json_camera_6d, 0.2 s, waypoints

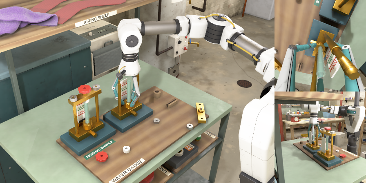R -35 43 1359, -3 82 57, -56 -48 67, 30, tips 0 -21 199, 20 10 199, -18 11 198. Base. Camera 889, 2 -83 -56
{"arm": {"position": [-0.035, 0.043, 1.359], "rotation": [-0.826, 0.301, -0.477, -0.563, -0.485, 0.669], "gripper": 0.030, "thumb": [0.000, -0.021, 0.199], "index": [0.020, 0.010, 0.199], "middle": [-0.018, 0.011, 0.198]}, "base": [0.000, 0.000, 0.000]}

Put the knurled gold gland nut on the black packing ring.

{"arm": {"position": [-0.034, 0.043, 1.359], "rotation": [-0.830, 0.297, -0.472, -0.557, -0.488, 0.673], "gripper": 0.015, "thumb": [0.000, -0.007, 0.195], "index": [-0.001, 0.000, 0.191], "middle": [-0.001, -0.003, 0.190]}, "base": [0.000, 0.000, 0.000]}
